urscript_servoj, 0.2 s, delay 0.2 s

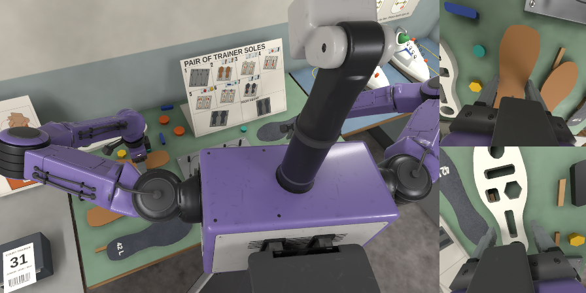R joints 107 48 42 114 64 56 -55, 454 -217 49, 13 4 -99, -95 -29 -13, 75. L joints 115 72 34 114 -78 -68 -14, 411 356 52, 0 0 -100, -96 -29 0, 56. Torso joints 824. Base. Camera -231 190 968, 60 -10 -79, -10 -99 5
servoj([1.8649, 0.8357, 0.7281, 1.9822, 1.1251, 0.9701, -0.9610]) # right
rq_move(52) # right
servoj([2.0025, 1.2515, 0.6005, 1.9927, -1.3642, -1.1837, -0.2381]) # left
rq_move(102) # left
set_torso([0.824])
set_base([0.000, 0.000, 0.0000])

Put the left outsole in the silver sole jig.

servoj([2.0436, 1.2478, 0.6422, 2.1603, -1.3601, -1.2992, -0.3330]) # left
rq_move(129) # left
set_base([0.000, 0.000, -0.0006])
